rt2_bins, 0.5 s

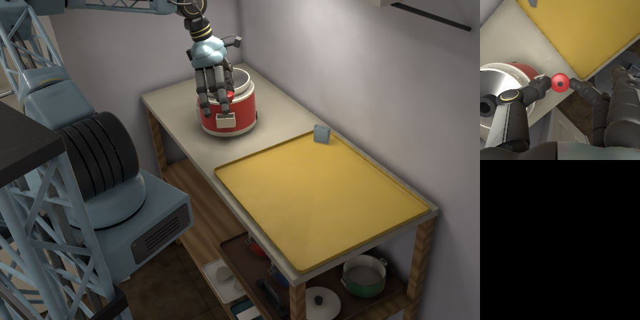R 633 221 220, 12 -25 -96, -90 -43 0, 29, tips 0 -27 175, 30 100 175, 0 25 177, -30 95 176. Camera -299 -736 949, 57 57 -59, 66 -75 -8

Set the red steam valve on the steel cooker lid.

0 185 191 150 128 129 161 231 128 128 128 128 128 128 128 128 128 128 128 128
